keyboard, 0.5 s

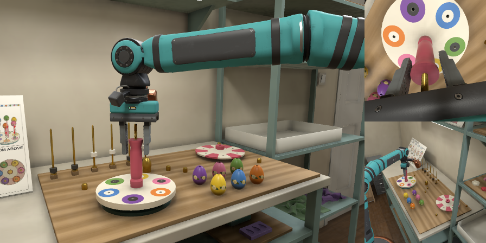R -115 174 652, 0 100 0, -100 0 7, 43. Base. Camera 318, 0 16 99, 100 -1 0

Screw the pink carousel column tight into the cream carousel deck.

> w1 q58
